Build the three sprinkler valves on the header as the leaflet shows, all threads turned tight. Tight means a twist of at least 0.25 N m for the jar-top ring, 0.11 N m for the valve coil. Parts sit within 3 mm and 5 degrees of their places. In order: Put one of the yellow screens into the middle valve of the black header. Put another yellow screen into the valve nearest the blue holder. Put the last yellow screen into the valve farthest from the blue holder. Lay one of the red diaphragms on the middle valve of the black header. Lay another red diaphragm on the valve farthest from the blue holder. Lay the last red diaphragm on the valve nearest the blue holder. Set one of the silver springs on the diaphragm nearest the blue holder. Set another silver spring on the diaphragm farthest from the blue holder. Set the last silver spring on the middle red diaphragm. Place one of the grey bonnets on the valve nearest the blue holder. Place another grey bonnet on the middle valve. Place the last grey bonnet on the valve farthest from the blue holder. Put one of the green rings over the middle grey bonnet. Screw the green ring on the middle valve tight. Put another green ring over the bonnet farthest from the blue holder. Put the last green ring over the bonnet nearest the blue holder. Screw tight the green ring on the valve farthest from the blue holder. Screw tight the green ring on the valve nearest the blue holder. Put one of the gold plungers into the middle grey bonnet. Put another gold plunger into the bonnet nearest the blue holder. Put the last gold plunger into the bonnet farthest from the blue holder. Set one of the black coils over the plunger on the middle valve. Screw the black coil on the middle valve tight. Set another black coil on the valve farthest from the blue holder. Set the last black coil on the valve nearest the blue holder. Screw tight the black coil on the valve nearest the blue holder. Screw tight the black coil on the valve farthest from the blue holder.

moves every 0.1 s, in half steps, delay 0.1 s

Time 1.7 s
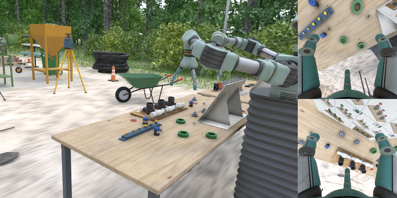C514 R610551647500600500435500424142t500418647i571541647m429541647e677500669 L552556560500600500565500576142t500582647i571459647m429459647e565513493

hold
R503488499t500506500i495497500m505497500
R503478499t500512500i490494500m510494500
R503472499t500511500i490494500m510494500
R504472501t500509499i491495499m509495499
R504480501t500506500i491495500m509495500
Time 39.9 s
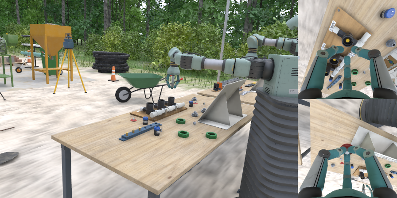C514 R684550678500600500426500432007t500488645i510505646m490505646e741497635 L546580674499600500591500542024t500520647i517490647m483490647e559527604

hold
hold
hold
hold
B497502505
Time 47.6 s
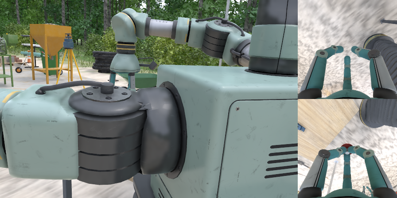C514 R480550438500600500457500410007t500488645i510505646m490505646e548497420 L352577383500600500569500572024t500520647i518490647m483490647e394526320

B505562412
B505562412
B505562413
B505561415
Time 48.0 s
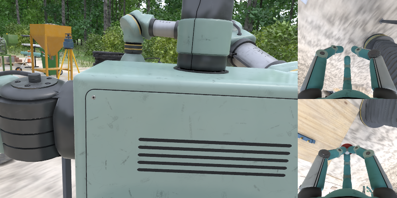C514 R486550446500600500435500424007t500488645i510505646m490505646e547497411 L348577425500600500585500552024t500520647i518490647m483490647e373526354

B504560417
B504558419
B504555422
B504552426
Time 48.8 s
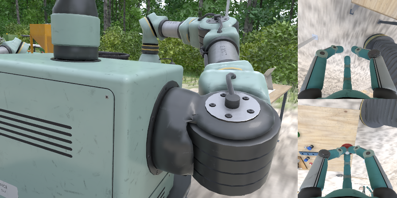C514 R499550455500600500409500459007t500489645i510505646m490505646e540497397 L367577496500600500599500511024t500520647i518490647m483490647e358526422

B501536451
B501531456
B501526463
B501522470
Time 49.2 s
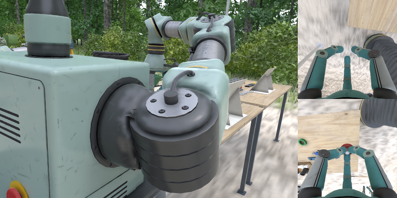C514 R504550457500600500404500472007t500489645i510505646m490505646e536497394 L378577516500600500600500497024t500520647i518490647m483490647e359526445

B500517476
B500512483
B500507490
hold
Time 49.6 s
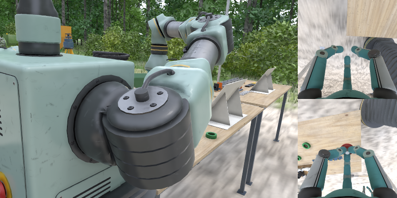C514 R507550458500600500402500478007t500489645i510505646m490505646e535497392 L385577524500600500600500490024t500520647i518490647m483490647e362526456

B500503500
B500508501
B500514500
B500519500
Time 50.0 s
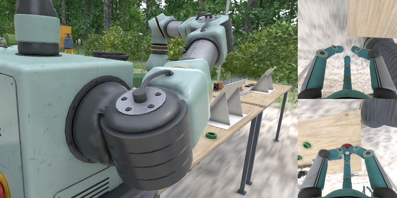C514 R506550458500600500402500479007t500489645i510505646m490505646e533497393 L384576525499600500599501490024t500520647i518490647m483490647e361526458

B500524500
B500529500
B500533500
B500537500
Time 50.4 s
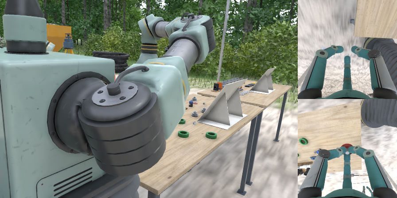C514 R497550465500600500402500479007t500489645i510505646m490505646e525497399 L375577532500600500599500490024t500520647i518490647m483490647e354526464

B500542500
B500546500
B500549501
B500552501
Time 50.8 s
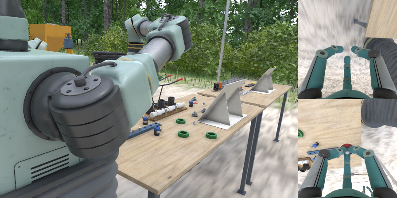C514 R483550476500600500402500479007t500489645i510505646m490505646e512497410 L361577543500600500600500490024t500520647i518490647m483490647e340526475

B500555500
B500557500
B500559500
B500560500
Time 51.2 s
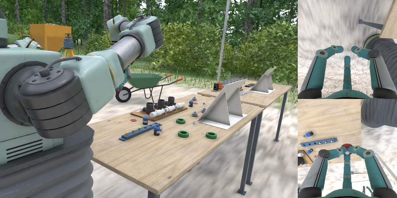C514 R464550491500600500402500478007t500489645i510505646m490505646e494497424 L343577558500600500600500490024t500520647i518490647m483490647e322526489

B500562500
B500563501
B500563500
B500563500
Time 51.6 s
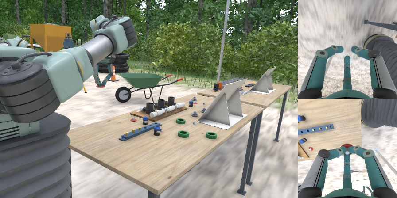C514 R444550507500600500402500478007t500489645i510505646m490505646e474497440 L322577574500600500600500490024t500520647i518490647m483490647e302526505

B500563500
B500562501
B500560500
B500558500
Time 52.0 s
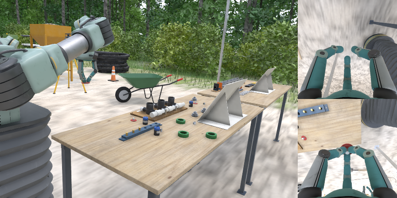C514 R423550524500600500402500478007t500489645i510505646m490505646e453497456 L302577590500600500600500490024t500520647i518490647m483490647e281526521

B500556500
B500554501
B500551500
B500548500
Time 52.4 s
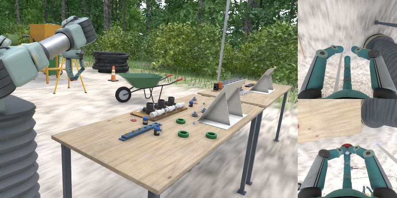C514 R405550538500600500402500478007t500489645i510505646m490505646e435497471 L283577604500600500600500490024t500520647i518490647m483490647e262526536

B500544500
B500540500
B500536500
B500532500
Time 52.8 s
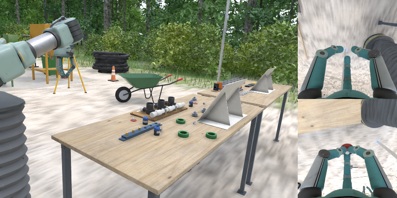C514 R391550549500600500402500478007t500489645i510505646m490505646e420497483 L269577616500600500600500490024t500520647i518490647m483490647e248526548

B500527500
B500522500
B500517500
B500512500
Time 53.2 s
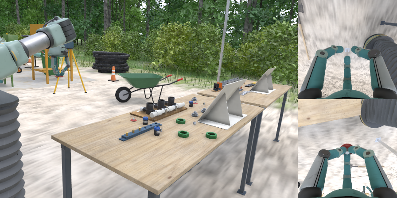C514 R382550556500600500402500478007t500489645i510505646m490505646e411497490 L260577622500600500600500490024t500520647i518490647m483490647e238526555

B500507500
B500503499
B500504496
B500508489
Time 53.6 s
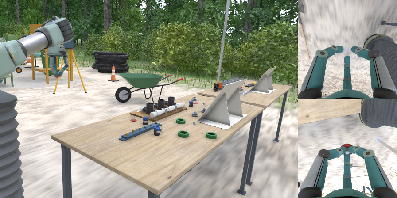C514 R381550558500600500402500478007t500489645i510505646m490505646e408497492 L259577624500600500600500490024t500520647i518490647m483490647e236526557

B500514481
B500519474
B501524468
B501528462
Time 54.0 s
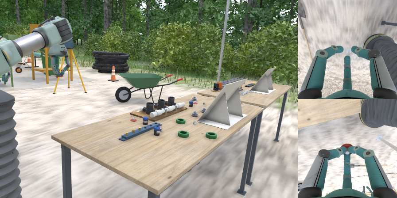C514 R383550558500600500401500484007t500489645i510505646m490505646e406497491 L265577632500600500599500484024t500520647i518490647m483490647e238526565

B501533455
B502537449
B502541443
B503544438
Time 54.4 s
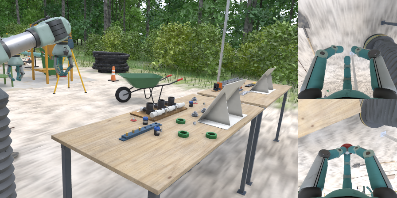C514 R388550558500600500400500498007t500489645i510505646m490505646e402497489 L281577647500600500596500471024t500520647i518490647m483490647e244526583

B503548433
B503551429
B503554426
B504557422
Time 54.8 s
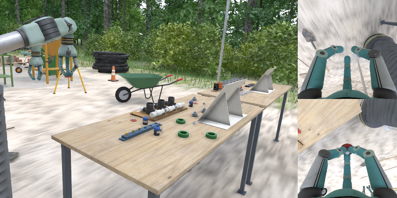C514 R395550558500600500402500518007t500489645i510505646m490505646e396497487 L308577666500600500588500453024t500520647i518490647m483490647e259526610

B505559419
Rt500510495i486492491m515491490 B505560417
B505561415
B505563414
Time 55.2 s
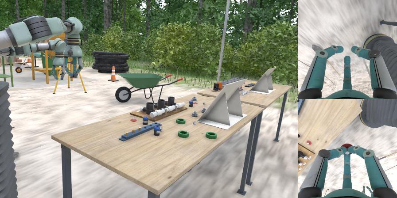C514 R403550555500600500408500540007t500488645i510505646m490505646e388497486 L344577681500600500575500433024t500520647i518490647m483490647e283526637

B505563413
B505563413
B505562414
B505562415
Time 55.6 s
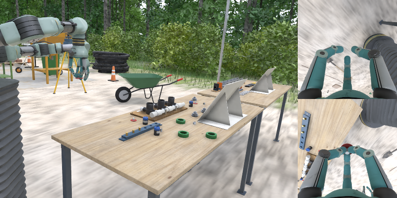C514 R411550550500600500422500562007t500488646i510505646m490505646e379497487 L386577687500600500555500417024t500520647i518490647m483490647e315526660

B504560416
B504559418
B504557422
B504554425
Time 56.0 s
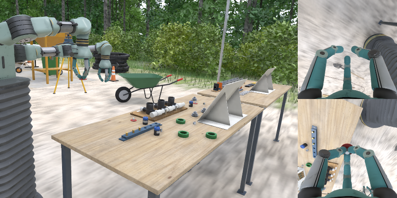C514 R417550544500600500439500579007t500488646i510505646m490505646e371497491 L425577682500600500534500406024t500520647i518490647m483490647e351526673

B504551429
B503548433
B502545438
B502541443
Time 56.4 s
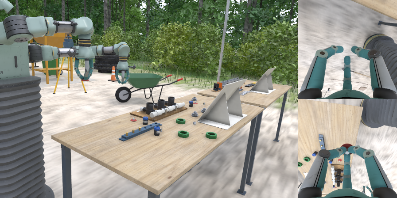C514 R421550537500600500456500590007t500488646i510505646m490505646e365497495 L458577671500600500514500401024t500520647i518490647m483490647e384526678

B502538449
B502533455
B501529460
B501524467
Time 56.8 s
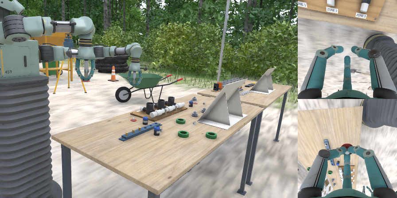C514 R423550533500600500470500595007t500488646i510505646m490505646e361497499 L479577660500600500499500400024t500520647i518490647m483490647e408526677

B500519474
B500514481
B500509487
hold
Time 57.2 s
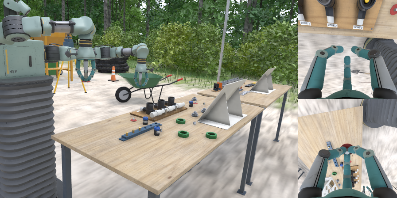C514 R424550530500600500477500597007t500488646i510505646m490505646e359497501 L488577653500600500492500400024t500520647i518490647m483490647e420526675

B500502499
B501506500
B502511500
B502516500
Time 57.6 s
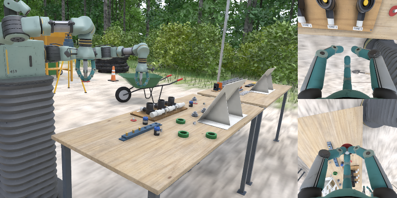C514 R424549530500600500477500597007t500488646i510505646m490505646e359497502 L489576653500600501492501400024t500520647i518490647m483490647e422526675

B502520500
B503525500
B504530500
B505534500
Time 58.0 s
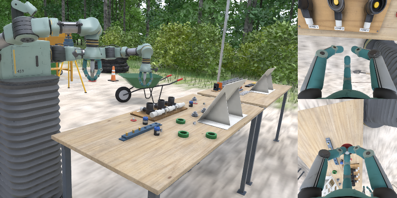C514 R431550538500600500477500597007t500488646i510505646m490505646e366497508 L496577660500600500492500400024t500520647i518490647m483490647e428526681

B506538500
B506541501
B506545500
B507548500
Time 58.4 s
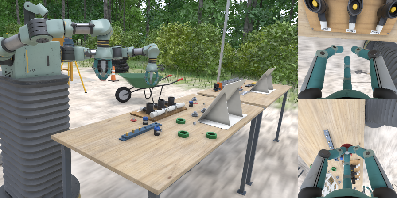C514 R443550549500600500477500597007t500488646i510505646m490505646e377497519 L508577671500600500492500400024t500520647i518490647m483490647e439526692

B508551500
B508554501
B508557500
B508559500
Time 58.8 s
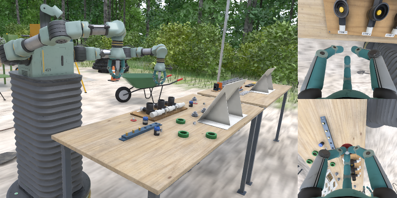C514 R459550564500600500477500597007t500488646i510505646m490505646e392497534 L524577687500600500492500400024t500520647i518490647m483490647e455526707

B508560500
B508561500
B509563500
B509564500
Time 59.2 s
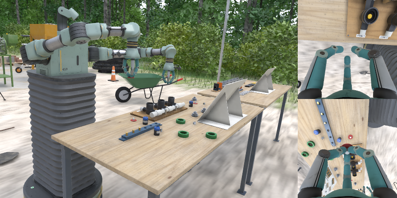C514 R477550582500600500477500597007t500488646i510505646m490505646e410497552 L542577705500600500492500400024t500520647i518490647m483490647e473526725

B509564501
B509563501
B509563500
B509562500
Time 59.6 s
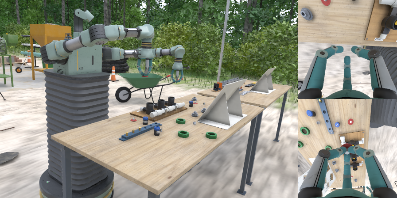C514 R497550601500600500477500597007t500488646i510505646m490505646e429497571 L561577724500600500492500400024t500520647i518490647m483490647e492526744

B509561500
B509559500
B508558500
B507556500
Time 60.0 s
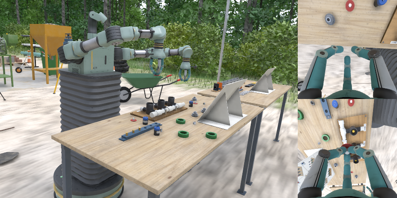C514 R515550619500600500477500597007t500488646i510505646m490505646e448497588 L580577742500600500492500400024t500520647i518490647m483490647e510526762

B507553500
B507550500
B507547501
B506544500
